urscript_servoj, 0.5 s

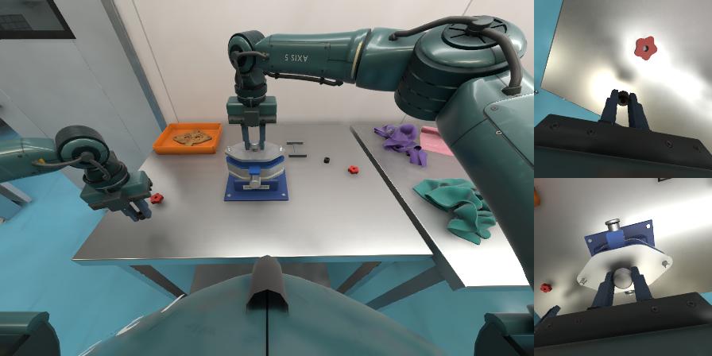R joints 109 0 -105 61 -67 87 57, 520 34 162, 1 -1 -100, 1 -100 1, 29. L joints 110 74 -118 121 -90 80 66, 371 325 48, 0 1 -100, 34 -94 -1, 18. Torso joints 368. Base. Head 0 45. Camera 112 0 438, 71 0 -70, 0 -100 0
servoj([1.9021, 0.0016, -1.8283, 1.0715, -1.1659, 1.5164, 1.0017]) # right
rq_move(187) # right
servoj([1.9175, 1.2838, -2.0540, 2.1088, -1.5670, 1.4005, 1.1474]) # left
rq_move(214) # left
set_torso([0.368])
set_base([0.000, 0.000, 0.0000])
set_head([0.0008, 0.7800])

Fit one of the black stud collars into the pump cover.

servoj([1.8777, 0.0136, -1.8389, 1.1043, -1.1815, 1.4777, 1.0182]) # right
rq_move(255) # right
servoj([1.9179, 1.2861, -2.0540, 2.1117, -1.5683, 1.4006, 1.1483]) # left
rq_move(255) # left
